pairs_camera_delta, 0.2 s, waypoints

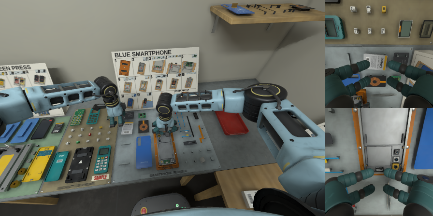R 13 124 653, 0 64 77, -99 9 -7, 16, tips 19 -16 109, 19 16 109, -19 16 109, -19 -16 109. L -215 63 632, 0 64 77, -12 -76 63, 31, tips 19 23 109, 19 -24 109, -19 -24 109, -19 24 109. Base. Head -8 50. Camera 600, 0 -64 -77

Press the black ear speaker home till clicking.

R: position x=-1 y=-2 z=-2 grip=+1 thumb thumb_x=+0 thumb_y=+0 thumb_z=+1 index index_x=+0 index_y=+0 index_z=+0 middle middle_x=+0 middle_y=+0 middle_z=+0 ring ring_x=+0 ring_y=+0 ring_z=+0 | L: position x=+0 y=+0 z=+0 rotation rx=+0.1 ry=-0.1 rz=-0.1 grip=-1 thumb thumb_x=+0 thumb_y=+0 thumb_z=+0 index index_x=+0 index_y=+0 index_z=+0 middle middle_x=+0 middle_y=+0 middle_z=+0 ring ring_x=+0 ring_y=+0 ring_z=+0 | base forward=+0 left=+0 turn_left=+0.0
